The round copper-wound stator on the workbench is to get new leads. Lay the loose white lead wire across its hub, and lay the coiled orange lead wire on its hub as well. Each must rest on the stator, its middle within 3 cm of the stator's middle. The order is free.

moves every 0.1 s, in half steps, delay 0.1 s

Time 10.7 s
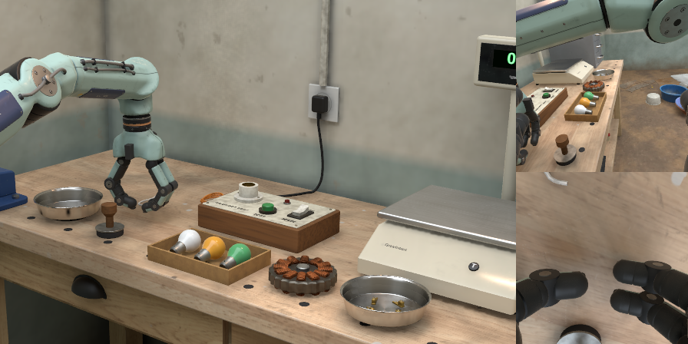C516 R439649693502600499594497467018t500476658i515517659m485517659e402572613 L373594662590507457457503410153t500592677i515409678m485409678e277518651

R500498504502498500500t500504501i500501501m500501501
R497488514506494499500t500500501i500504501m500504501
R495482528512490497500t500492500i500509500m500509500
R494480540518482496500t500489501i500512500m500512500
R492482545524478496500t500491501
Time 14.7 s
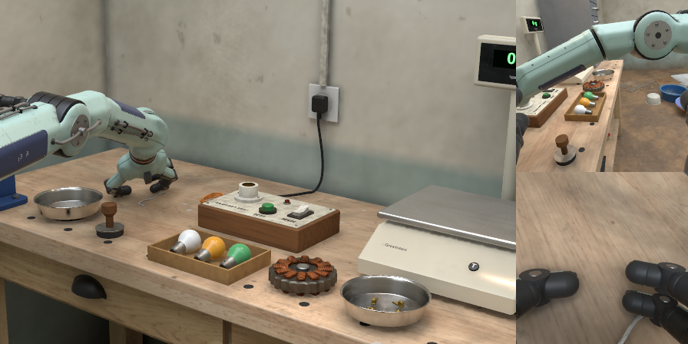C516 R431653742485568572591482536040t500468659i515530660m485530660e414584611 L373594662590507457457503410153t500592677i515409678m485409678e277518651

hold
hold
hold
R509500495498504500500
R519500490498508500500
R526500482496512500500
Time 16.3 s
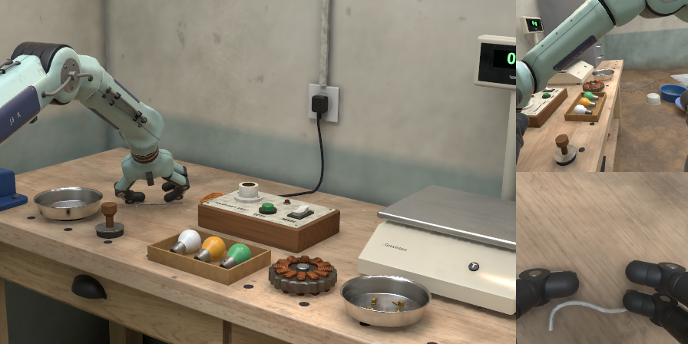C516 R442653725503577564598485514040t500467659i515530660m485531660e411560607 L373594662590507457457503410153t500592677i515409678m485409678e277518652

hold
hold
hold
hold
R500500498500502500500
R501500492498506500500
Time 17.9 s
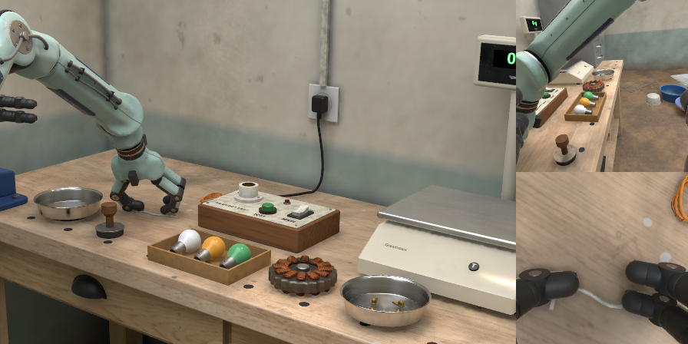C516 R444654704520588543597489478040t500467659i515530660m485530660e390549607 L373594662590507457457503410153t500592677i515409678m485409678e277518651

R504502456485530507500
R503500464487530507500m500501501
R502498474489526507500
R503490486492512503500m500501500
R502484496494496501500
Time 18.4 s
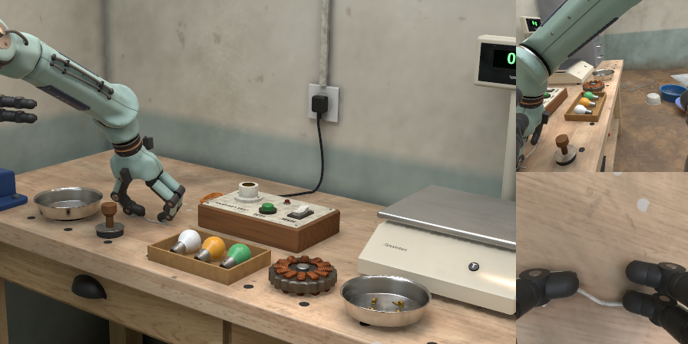C516 R445653696523593530590491458040t500467659i515530660m485531661e383551609 L373594662590507457457503410153t500592677i515409678m485409678e277518651

R502484502492480501500
R504486502488470501500t500502500i500498500m500498500
R504490500486466501500t500506500i500495500m500494500
R500492498486464501500t500509500i500491500m500491500
R500492496488464501500t500511500i500489500m500489500
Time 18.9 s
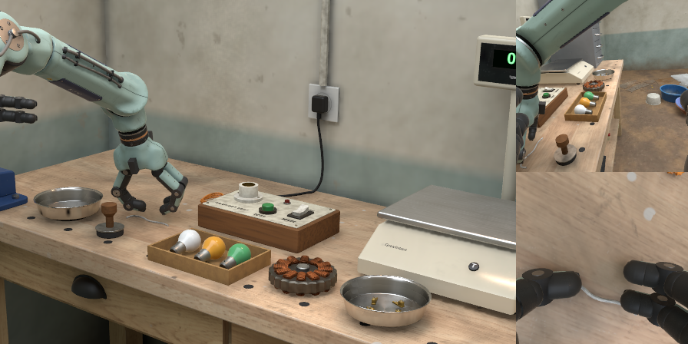C516 R445650696516596525598488483030t500473659i515526660m485526660e391551608 L373594662590507457457503410153t500592677i515409678m485409678e277518651

R500492498488466503500t500500499i500499499m500499499
R502496496486466503500t500505496i500495497m500495497
R501498494486466501500t500498500i500497500m500497500
R499500494488466501500t500502501
R497500494488466503500t500503501
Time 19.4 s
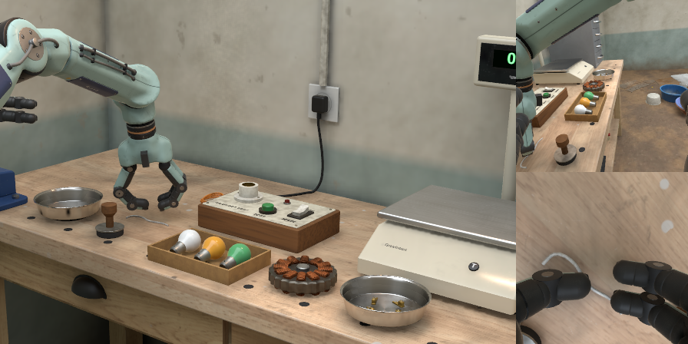C516 R445649694509598517598489516018t500477658i515518660m485519660e398554608 L373594662590507457457503410153t500592677i515409678m485409678e277518651

R499502494486464503500t500506497i500496498m500496498
R499502494486464501500t500500501i500499500m500499500
R497502494488466501500t500500501i500499500m500499500
R497502494488466501500i500502501m500501501
R499502492486466503500
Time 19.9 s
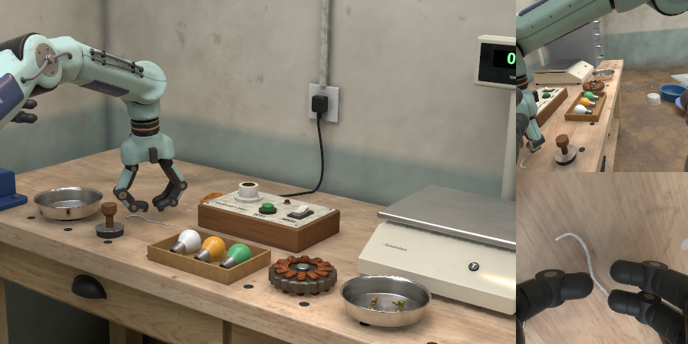C516 R444650692504600508589493544013t500480658i515516659m485517659e403559609 L373594662590507457457503410153t500592677i515409678m485409678e277518651

R499502492488468503500
R498502496492480501500
hold
hold
hold
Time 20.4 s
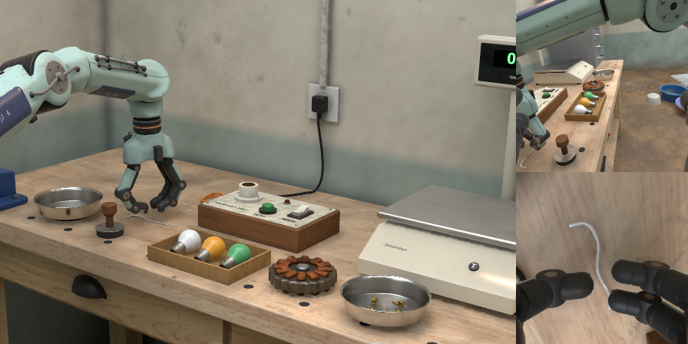C516 R444650691502600502580497561014t500481659i515518660m485517660e406567610 L373594662590507457457503410153t500592677i515409678m485409678e277518651

hold
R496502502500498500500
R494506503
R491508505500498500500
R491506505500498500500
R493506505500498500500
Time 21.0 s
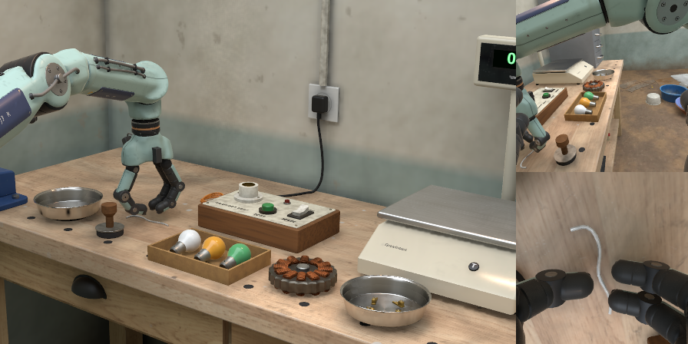C516 R443651692502600501579498562014t500481659i515518660m485517660e406568611 L373594662590507457457503410153t500592677i515409678m485409678e277518651

R493506505500496500500
R493508505
R491508505500498500500
R496508504
R498510502
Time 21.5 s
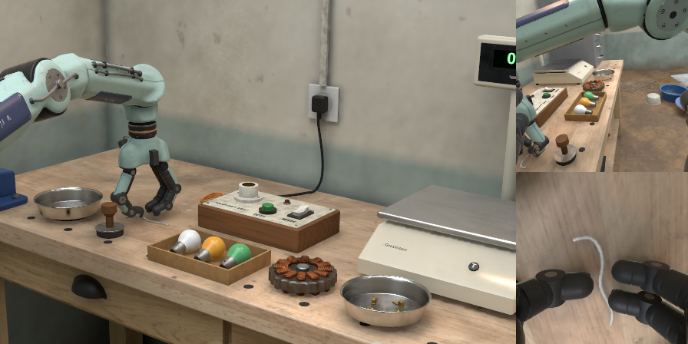C516 R441653693502600501577498563014t500481659i515518660m485517660e405570611 L373594662590507457457503410153t500592677i515409678m485409678e277518651

R500512500
R500512500
R500510500
R500512500
R500512500
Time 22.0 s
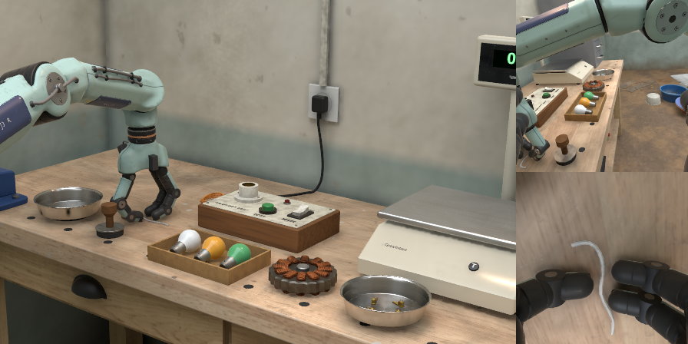C516 R441656694502600501577498563014t500481658i515518660m485517660e405572612 L373594662590507457457503410153t500592677i515409678m485409678e277518651

R502498500
hold
Rt500500501
hold
hold
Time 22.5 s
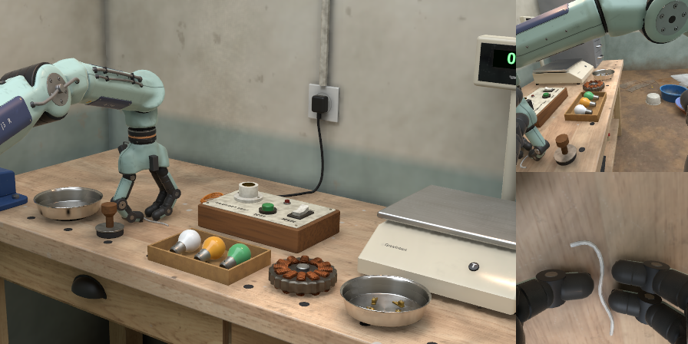C516 R441656694502600501577498563014t500481658i515518660m485517660e405572612 L373594662590507457457503410153t500592677i515409678m485409678e277518651

hold
Rt500504500i500497500m500497500
R500502500t500505500i500495500m500495500
hold
Rt500504500i500495500m500495500
Ri500495500m500495500
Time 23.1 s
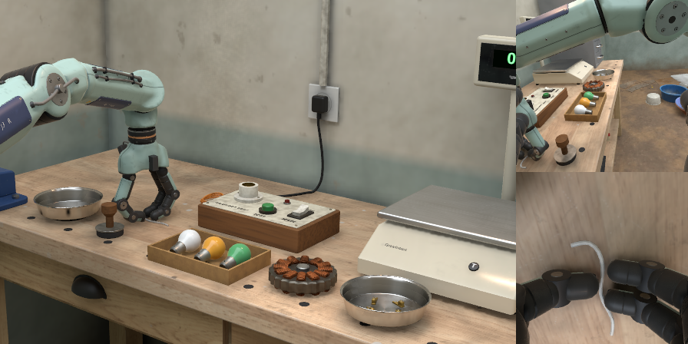C516 R441656694502600501577498563004t500486658i515513660m485513660e405572612 L373594662590507457457503410153t500592677i515409678m485409678e277518651

Rt500503500i500495500m500495500
Rt500504500i500495500m500496500
Rt500501500i500501500m500501500
Rt500500499i500499499m500499499
Rt500502498i500498498m500497498
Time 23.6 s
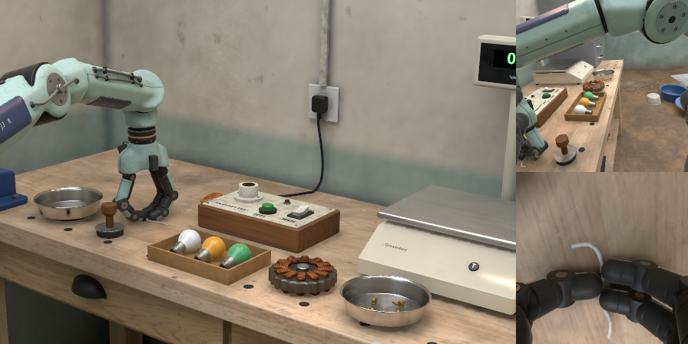C516 R441656694502600501577498563000t500489658i515509660m485509660e405572612 L373594662590507457457503410153t500592677i515409678m485409678e277518651

hold
Rt500503499i500497499
Rt500504498m500496498
hold
R500498500
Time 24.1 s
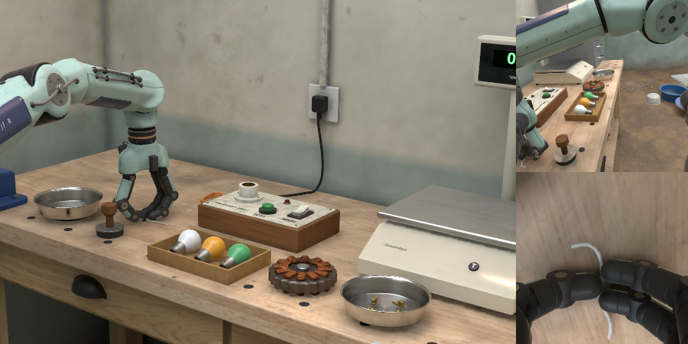C516 R441656694502600501577498563000t500489658i515508660m485508660e405572612 L373594662590507457457503410153t500592677i515409678m485409678e277518651

R500494500
R500486500
R500480500
R500472500
R500464500
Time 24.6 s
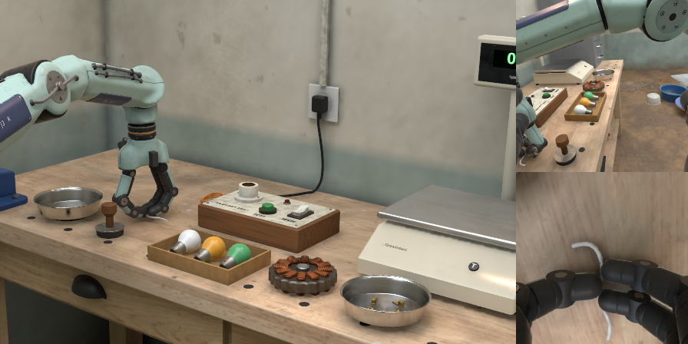C516 R441652694502600501577498563000t500489658i515508660m485508659e405570611 L373594662590507457457503410153t500592677i515409678m485409678e277518651

R500466500
hold
hold
hold
hold
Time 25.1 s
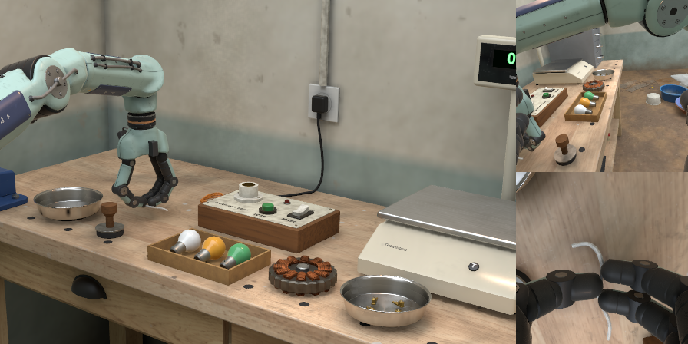C516 R441648694502600502577498563000t500489658i515508660m485508659e405569611 L373594662590507457457502410153t500592677i515409678m485409678e277518651

R503476494502502500500
R509452491504504500500
R516430483510510503500
R524424476516516503500
R539424469522520506500
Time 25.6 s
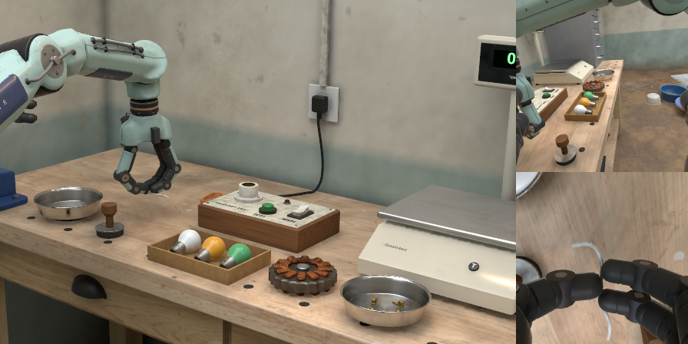C516 R444635691501600508582494558000t500489658i515508660m485508659e405553606 L373594662590507457457502410153t500592677i515409678m485409678e277518652

R552432461524522506500i500496498m500497499
R567450454526524506500
R573466451526526506500
R577482449526528506500
R577492449526526506500e538450439
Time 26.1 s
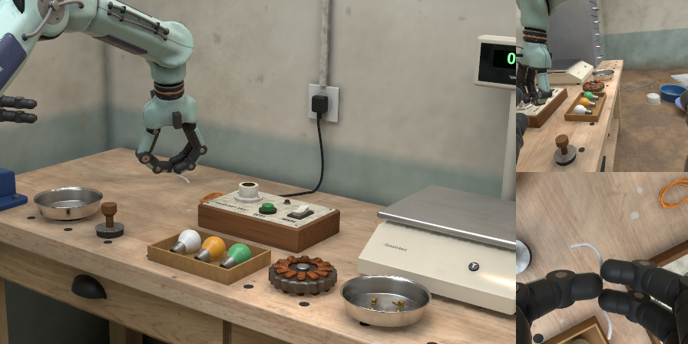C516 R459624681499596529592489539000t500489658i515508660m485508660e411534592 L373594662590507457457503410153t500592677i515409678m485409678e277518652

R575498447526526506500e540458439
R576500443526528506500e544464436
R576500437524530506500
R577500433522532506500
R575500427515532507500
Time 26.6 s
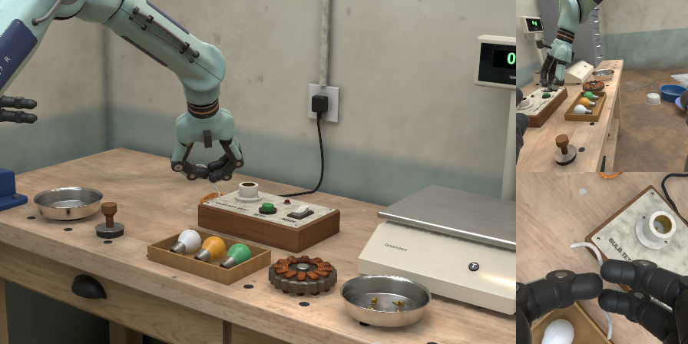C516 R481623665505586550599489508000t500489658i515508660m485508660e424522572 L373594662590507457457503410153t500592677i515409678m485409678e277518651

R572500420507532509500
R570500416501532510500
R566500412499534510500
R560498415491532511500
R558498419483530510500
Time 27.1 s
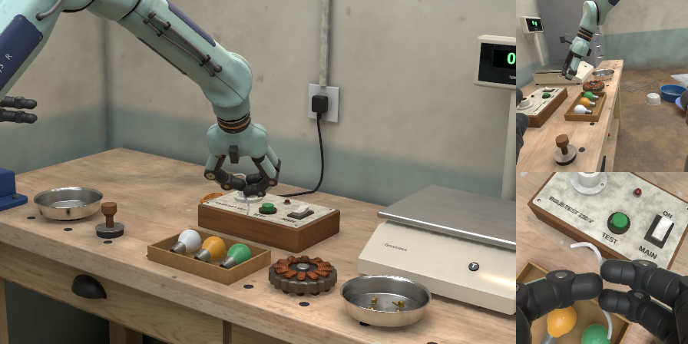C516 R498623645512586550598497481000t500489658i515508660m485508660e429518563 L373594662590507457457503410153t500592677i515409678m485409678e277518651

R553498427477526512500
R551502430473524512500
R550506432471524511500
R550514434469524511500
R550528436469522513500
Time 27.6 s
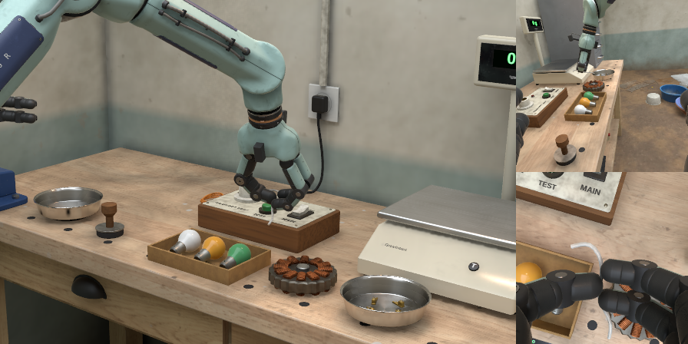C516 R513624623512596525590500456000t500489658i515508660m485508660e431524570 L373594662590507457457503410153t500592677i515409678m485409678e277518651

R550542440469520513500
R543558450473520512500
R532568463477518510500
R520566476481514508500
R515558485487508505500
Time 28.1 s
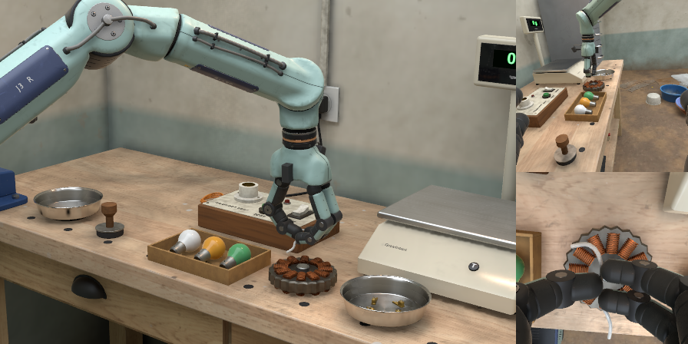C516 R522637611504600503582498443000t500489658i515508660m485508660e440540577 L373594662590507457457503410153t500592677i515409678m485409678e277518651

R511544491494504501500e515540515
R507530495i500497498e507524511
R502516498500500500500t500502499i500499499m500499499
Rt500499500i500501500m500501500
hold
